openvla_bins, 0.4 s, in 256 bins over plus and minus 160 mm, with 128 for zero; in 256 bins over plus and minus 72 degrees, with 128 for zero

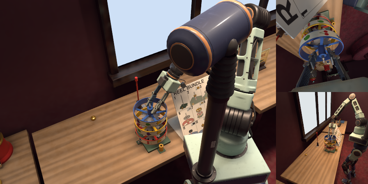R 71 72 1283, -49 79 37, 44 59 -68, 44. Base. Camera 1166, -7 -73 -68

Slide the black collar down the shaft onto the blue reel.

141 101 121 128 129 128 130 128 128 128
